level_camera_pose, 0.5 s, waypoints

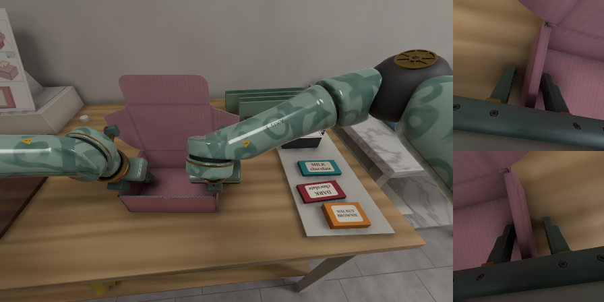R -26 400 299, 0 90 43, 100 0 -1, 45. L -237 400 306, 1 89 45, 100 0 -1, 41. Base. Head -8 44. Camera 1221, 0 69 72, 100 0 0
R493600325500590543600500499045 L441600327501589545600500499041 B500500500 E500500

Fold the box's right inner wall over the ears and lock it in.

R493598324500589546600501499066 L441599326501588547600500499050
